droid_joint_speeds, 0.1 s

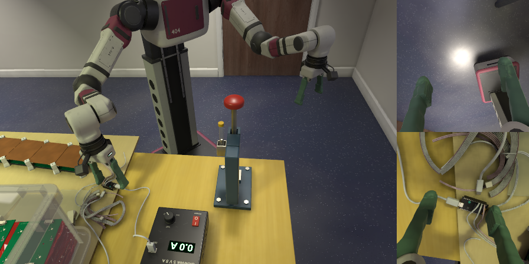R joints 17 54 85 54 -94 58, 433 -509 31, 14 2 -99, -83 -54 -13, 76. L joints 53 7 64 12 -115 14, 562 212 74, 0 0 -100, 0 -100 0, 100. Torso joints 680. Camera 1034 -562 609, -66 41 -63, 58 81 -9

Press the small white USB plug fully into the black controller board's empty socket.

[0.02, -0.14, -0.16, -0.15, 0.09, -0.11, 0.24, 0.01, 0.00, -0.02, 0.00, 0.01, 0.00, 0.00, 0.000]
